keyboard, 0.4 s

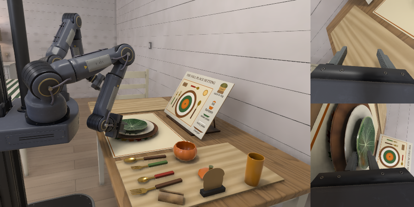R -145 425 1005, 38 42 82, 18 -91 38, 26. L -311 327 1455, 80 57 19, -21 56 -80, 79. Base. Camera 478, 1 28 96, 100 -4 0

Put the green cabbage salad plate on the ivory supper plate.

R> a1 r2 s4 k7 j4 x1
